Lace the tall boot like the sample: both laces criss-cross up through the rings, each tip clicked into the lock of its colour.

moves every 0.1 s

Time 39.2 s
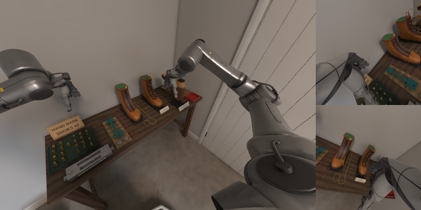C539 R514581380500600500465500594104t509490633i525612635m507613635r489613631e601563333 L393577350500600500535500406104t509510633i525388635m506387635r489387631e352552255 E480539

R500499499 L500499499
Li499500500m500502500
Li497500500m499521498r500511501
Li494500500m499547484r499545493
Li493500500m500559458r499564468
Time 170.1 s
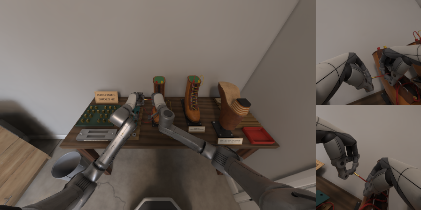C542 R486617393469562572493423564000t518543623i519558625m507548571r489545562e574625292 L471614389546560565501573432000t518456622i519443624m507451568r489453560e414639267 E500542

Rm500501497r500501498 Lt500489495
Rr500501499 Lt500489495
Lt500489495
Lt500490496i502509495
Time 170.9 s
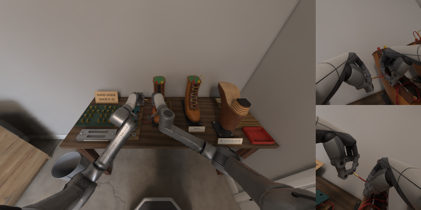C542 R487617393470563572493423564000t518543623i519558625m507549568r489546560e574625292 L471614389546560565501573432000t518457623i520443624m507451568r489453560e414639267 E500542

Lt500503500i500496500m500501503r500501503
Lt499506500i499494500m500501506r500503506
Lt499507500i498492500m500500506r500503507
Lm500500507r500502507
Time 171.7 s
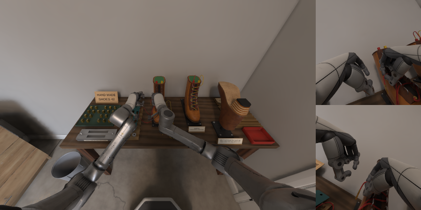C542 R486617393469562572493423564000t518543623i519558625m507549568r489546560e574625291 L471614389546560565501573432005t517465623i518433624m507453576r489457571e414639267 E500542

R497494496501500499500 L488494492501501502500m500500502
R495489494503500498500 L483493489502502506500i500501499m500500502
R492482494506500496500 L483494484503504513500m500500502
R489475495509499494500 L485496480506507520500m500500502
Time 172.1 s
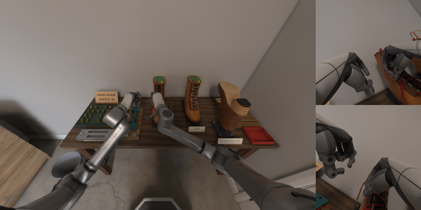C542 R485613391471560575491421560000t518543623i519558625m507549568r489546560e573625292 L465612384542563566491575434005t517465623i518434624m507453579r489456571e402635265 E500542

R487469496512498492500e496489514 L486497478508508525500
R487466496513498492500e497487516 L489498477509509528500
R490461497513499492500e498485517 L496498479510509529500
R494456498512499492500e501482518 L503498482511509529500
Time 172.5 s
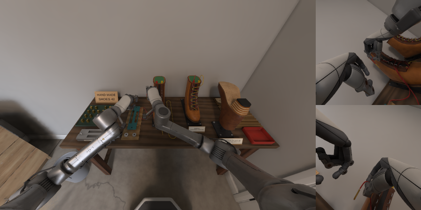C542 R480598390477549584479413545000t518543623i519558625m507549568r489546560e572620298 L460611376524567570454572447005t517465623i518434624m507453580r489456571e382624265 E500542

R497453499512498492500e504479519 L509498485511509528500
R500451500512498493500e505477520 L513498487511509528500
R500448500511498493500e505475521 L515498488512509527500
R499447500511499493500e504473521 L515499488512509526500
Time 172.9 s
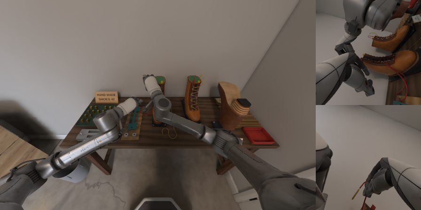C542 R479580391479538590470410531000t518543623i519558625m507549568r489546560e574610307 L463611371508561578426556464005t517465623i518434624m507453580r489456571e373613271 E500542

R498445499509499495500e502469522 L514498490510508522500
R497442499507499496500e500466523 L512498493508507517500
R497439499e497463523 L512499496506506512500
R496436499503500499500e493460523 L511499498505506510500
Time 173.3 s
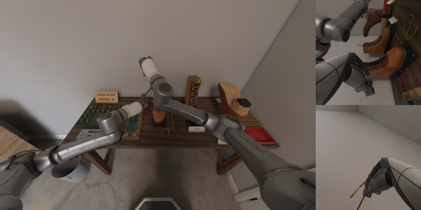C542 R477556392481529594462410520000t518543623i519558625m507549568r489546560e574596316 L468610368500550586409535479005t517465623i518434624m507453580r489456571e371605277 E500542

R495434498502500499500e492457522 L511499499504506508500
R495435499502500499500e491454521 L510499499504505508500
R495435499502500499500e492454518 L510499499505505508500
R496436499502500499500e491454515 L510498498505506508500
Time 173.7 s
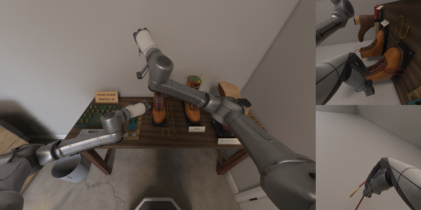C542 R475525392481526595461410517000t518543623i519558625m507549568r489546560e570576325 L473610368501543590403523490005t517465623i518434624m507453580r489456571e371601282 E500542

R495435498502500499500e489451513 L510498498505506508500
R495435498502500499500e490451510 L510499498505506508500
R495435498502499499500e490452507 L509499499505506508500
R496435499502499499500e489452505 L509499498505505508500
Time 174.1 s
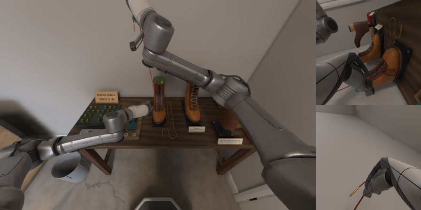C542 R472498392481524595459410515000t518543623i519558625m507549568r489546560e566555330 L476610368504536593401511500005t517465623i518434624m507453580r489456571e371597286 E500542

R496438499502500499500e488454502 L509499498504505508500
R496441498502500499500e486458500 L508499498504505507500
R496449498e488463498 L506499498503504504500
R497459498e490470497 L504499498502503502500
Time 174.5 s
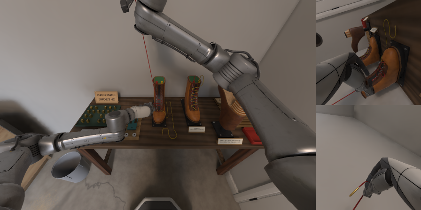C542 R469474392481523595457411513000t518543623i519558625m507549568r489546560e561536330 L480610368507531595400501507005t517465623i518434624m507453580r489456571e372594289 E500542

R498471498e493479497
R499482498e495487498
R501491499e495497500
Re496501501
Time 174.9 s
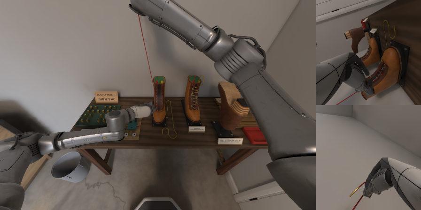C542 R468465392481523595457410513000t518543623i519558625m507549568r489546560e558528329 L480609368508531595400501508005t517465623i518434624m507453580r489456571e372593289 E500542

hold
R501499498
hold
hold
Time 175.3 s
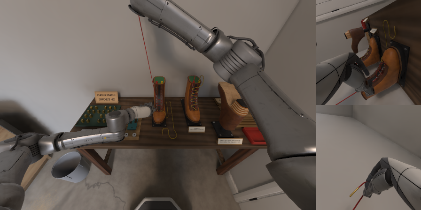C542 R468465392481523596457410513000t518543623i519558625m507549568r489546560e558529329 L480610368508531595400501508005t517465623i518434624m507453580r489456571e372594289 E500542

R502499498
R503499498
hold
hold
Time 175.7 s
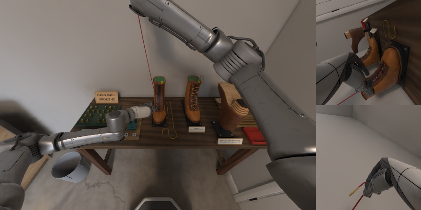C542 R468465392481523596457410513000t518543623i519558625m507549568r489546560e558529329 L480610368508531595400501508005t517465623i518434624m507453580r489456571e372594289 E500542

hold
hold
R502498498
R501495498
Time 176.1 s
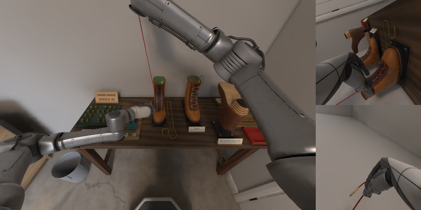C542 R468465392481523596457410513000t518543623i519558625m507549568r489546560e558529329 L480610368508531595400501508005t517465623i518434624m507453580r489456571e372594289 E500542

R501493498
R500493498
R501493498
R501493498
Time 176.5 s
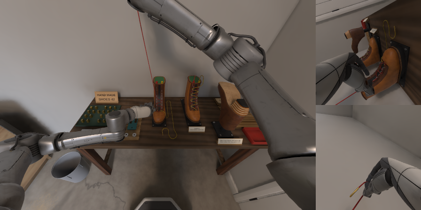C542 R468463392481523596457410513000t518543623i519558625m507549568r489546560e558527329 L480610368508531595400501508005t517465623i518434624m507453580r489456571e372594289 E500542

R501493498
R500493498
R500492497 L501499498
R500492497
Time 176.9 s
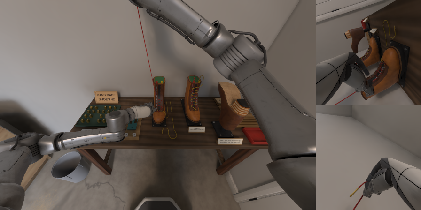C542 R468461392481523595457410513000t518542623i519558625m507549568r489546560e557525328 L480610367508531595400501508005t517465623i518434624m507453580r489456571e372594289 E500542

R502500498t501510496 L501499499
hold
hold
hold
